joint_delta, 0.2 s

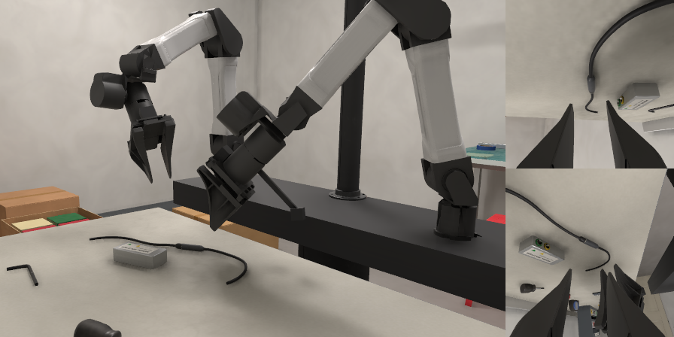R joints 4 4 114 54 51 -63, 347 -201 928, 5 64 -77, -94 28 17, 38. L joints 48 14 126 -3 82 -7, 329 -24 861, 35 -60 -72, 85 53 -3, 35. Camera 844 609 1100, -68 -72 -16, -73 69 1

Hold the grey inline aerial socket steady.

R532514484490513385496 L506529475499506491500
